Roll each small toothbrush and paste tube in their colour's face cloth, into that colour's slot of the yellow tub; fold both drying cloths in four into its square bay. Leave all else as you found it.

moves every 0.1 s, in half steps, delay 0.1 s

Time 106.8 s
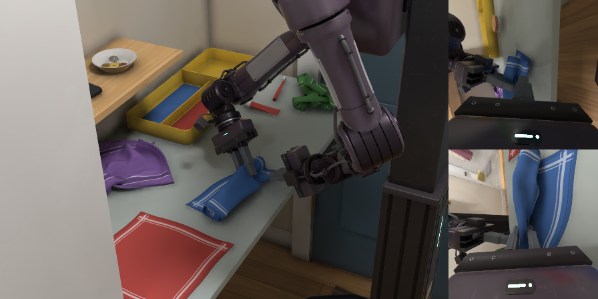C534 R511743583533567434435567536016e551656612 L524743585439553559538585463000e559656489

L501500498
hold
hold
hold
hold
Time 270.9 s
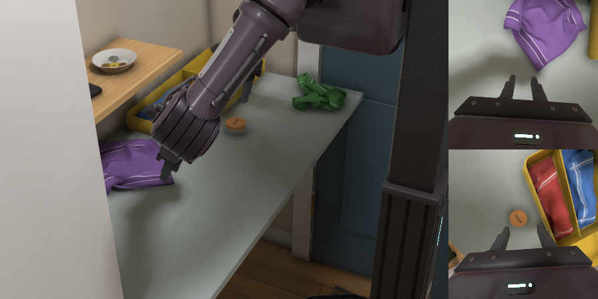C534 R506724646483598506442485580058e596663611 L462734579464590523549497587033e483645488

R527504446497530501500 L484524560503500511500e493512569
R524504451497528501500 L483528549502500507500
R518504462498522499500 L486524538503500505500
R513502473498514499500 L492516525
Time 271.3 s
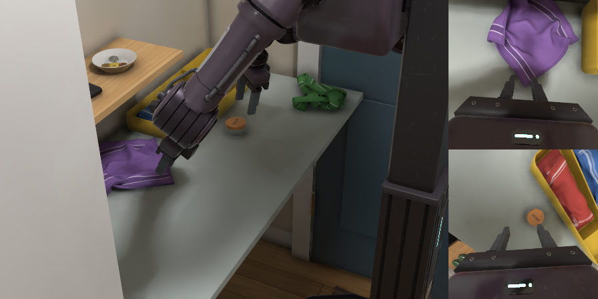C534 R511725635484598508461486591058e605661610 L458740592457587524549500587033e483648501

R507502483 L496508511
R504500495500502500500
L501498498
R501498498
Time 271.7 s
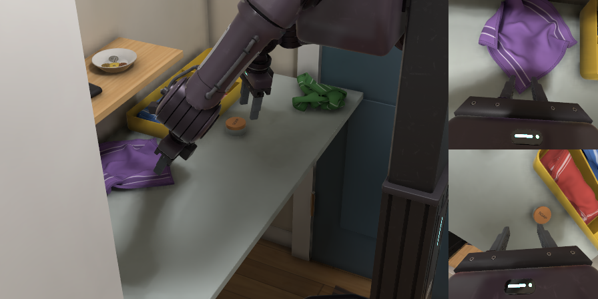C534 R512725633485599509466487593058e607660610 L457742595457587524549500587033e483648503

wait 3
R501498498
L503498497
hold
R501500498
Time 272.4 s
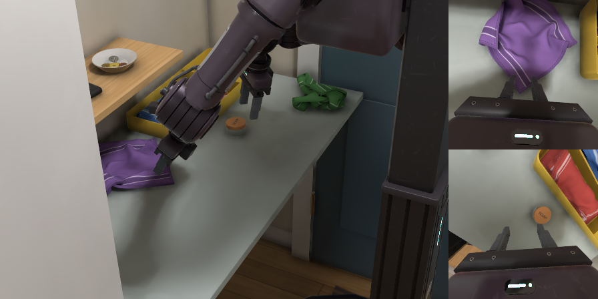C534 R512725632485599509465487593058e606661610 L457741594457587525549500587033e483648503

hold
L500504500500500500503
L497512501
L497518501
L498520499
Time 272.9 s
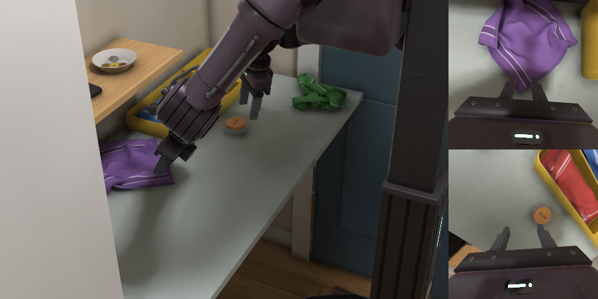C534 R512725632485598509465487593058e606661610 L456743595457587524549500587033e484648504

L500520500
L499518502
L500514500
hold
